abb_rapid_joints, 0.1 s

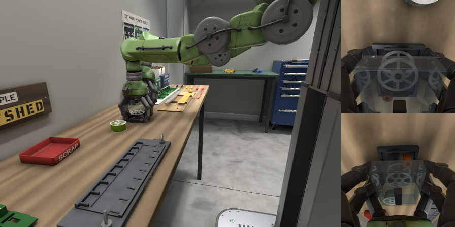R joints -13 15 35 56 63 -124 -117, 571 2 61, 1 34 -94, -100 3 0, 67, tips 18 -42 146, 18 41 146, -18 41 146, -18 -42 146. L joints -16 12 58 20 145 109 -21, 572 55 14, 0 0 -100, 100 -3 0, 67, tips 18 41 146, 18 -41 146, -18 -41 146, -18 41 146. Torso joints 767. Base. Camera 265 746 267, 22 -93 -31, -97 -23 -1
T_ROB_R: MoveAbsJ [-13.1,14.6,35.0,56.5,62.8,-123.9,-117.5], vmax, fine, tool0;
T_ROB_R: g_MoveTo 66.8;
T_ROB_R: Set_thumb [18.5,-41.9,146.4];
T_ROB_R: Set_index [18.4,40.9,146.3];
T_ROB_R: Set_middle [-18.4,40.9,146.3];
T_ROB_R: Set_ring [-18.4,-41.8,146.5];
T_ROB_L: MoveAbsJ [-16.4,11.6,58.1,20.3,144.7,109.1,-20.6], vmax, fine, tool0;
T_ROB_L: g_MoveTo 66.7;
T_ROB_L: Set_thumb [18.4,41.5,146.1];
T_ROB_L: Set_index [18.4,-41.3,146.2];
T_ROB_L: Set_middle [-18.4,-41.2,146.1];
T_ROB_L: Set_ring [-18.4,41.5,146.2];
Set_torso [767.4];
Set_base [0.0,0.0,0.0];

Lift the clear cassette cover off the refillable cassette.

T_ROB_R: MoveAbsJ [-13.2,14.4,35.4,56.5,63.2,-124.4,-117.0], vmax, fine, tool0;
T_ROB_R: g_MoveTo 51.8;
T_ROB_R: Set_thumb [18.4,-2.4,133.9];
T_ROB_R: Set_index [18.4,-14.7,122.6];
T_ROB_R: Set_middle [-18.4,-14.6,122.6];
T_ROB_R: Set_ring [-18.4,15.9,120.9];
T_ROB_L: MoveAbsJ [-16.5,11.4,58.4,20.4,144.6,109.2,-20.6], vmax, fine, tool0;
T_ROB_L: g_MoveTo 51.6;
T_ROB_L: Set_thumb [18.4,5.5,135.2];
T_ROB_L: Set_index [18.4,13.8,123.2];
T_ROB_L: Set_middle [-18.4,13.9,123.1];
T_ROB_L: Set_ring [-18.4,-14.5,122.2];
